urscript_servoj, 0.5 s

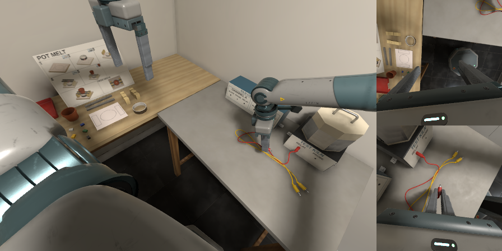R joints 101 2 -118 90 -83 83 -13, 583 -19 950, 3 -34 -94, -99 -10 1, 11. L joints 1 115 21 123 -57 93 -141, 381 436 1244, 0 0 -100, 0 -100 0, 128. Torso joints 760. Camera 119 47 1482, 54 37 -76, 57 -82 0
servoj([1.7574, 0.0428, -2.0564, 1.5623, -1.4408, 1.4434, -0.2271]) # right
rq_move(232) # right
servoj([0.0116, 2.0108, 0.3735, 2.1485, -0.9973, 1.6229, -2.4665]) # left
rq_move(0) # left
set_torso([0.760])

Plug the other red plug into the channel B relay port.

servoj([1.7456, 0.0102, -2.0643, 1.4775, -1.5643, 1.3737, -0.6568]) # right
rq_move(255) # right
